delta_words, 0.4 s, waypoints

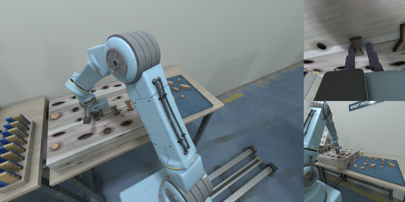R -279 516 412, -1 100 1, 90 0 43, 26. Base. Camera 629, 0 71 71, 100 0 0

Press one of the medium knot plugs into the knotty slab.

R left 2 up 1 near 1 tipaway 0
